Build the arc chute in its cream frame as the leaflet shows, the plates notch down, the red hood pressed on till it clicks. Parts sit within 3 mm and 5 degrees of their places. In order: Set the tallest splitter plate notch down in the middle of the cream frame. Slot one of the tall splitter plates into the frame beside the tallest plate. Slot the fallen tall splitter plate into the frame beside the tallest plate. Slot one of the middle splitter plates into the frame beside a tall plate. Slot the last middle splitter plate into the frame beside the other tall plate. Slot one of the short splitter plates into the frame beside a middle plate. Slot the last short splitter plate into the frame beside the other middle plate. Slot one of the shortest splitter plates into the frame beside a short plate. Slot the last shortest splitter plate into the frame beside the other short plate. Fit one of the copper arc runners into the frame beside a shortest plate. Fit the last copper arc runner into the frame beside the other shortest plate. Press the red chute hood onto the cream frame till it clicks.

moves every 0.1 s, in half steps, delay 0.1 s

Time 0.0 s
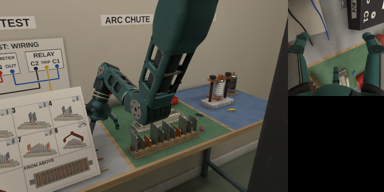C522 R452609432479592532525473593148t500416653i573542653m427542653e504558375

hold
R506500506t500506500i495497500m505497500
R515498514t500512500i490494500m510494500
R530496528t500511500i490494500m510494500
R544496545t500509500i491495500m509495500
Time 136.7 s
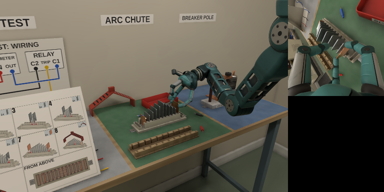C522 R537601480440573467564568535051t500471650i531518652m469518652e597589444

R500524500t500496501i496498499m503498499
R500524500t500494502i499499500m501500500
R500520500
R500514500
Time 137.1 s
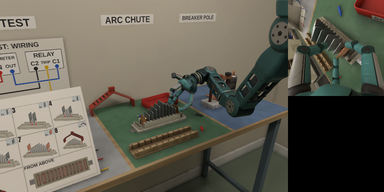C522 R536606480440573467564568535055t500466652i532518652m468518652e597590443

R500510500m502499500
R500506500
Ri497498500
Rm503498500
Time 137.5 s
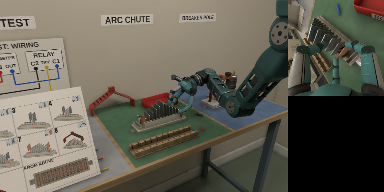C522 R536607480440573467564568535056t500465652i532519653m468518653e598590443

hold
Rt500497500i500500499m501500500
Rt500495500i502501499m498501500
Rm497502499
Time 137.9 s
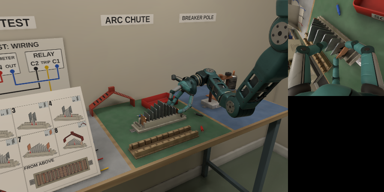C522 R536607480440573467564568535058t500463652i533519653m468518653e598590443

Ri502501499
R499498498t500498500i502501500m497502500
R500488500t500496500i504503500m496503500
R498476501501502502500t500496500
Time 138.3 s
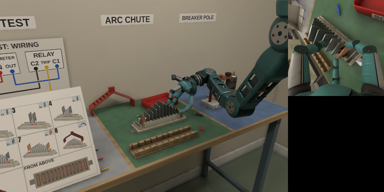C522 R536607480440573467564568535065t500459652i535520652m465520652e598590443

R486460509502512506500
R469450514504522511500
R457446516505528515500
R450448516505530517500
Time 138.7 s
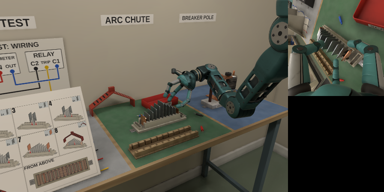C522 R532598482433570475564571530071t500456652i538522652m462522652e597591442

R448454514503532518500
R445462513502532518500
R443470514500532519500
R441476512500532521500
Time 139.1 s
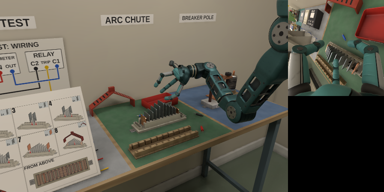C522 R520589486422562493560578517071t500456652i538522652m462522652e596593437

R441478512500532521500
R443480514500532521500
R444482515502532520500
R443484518502534518500
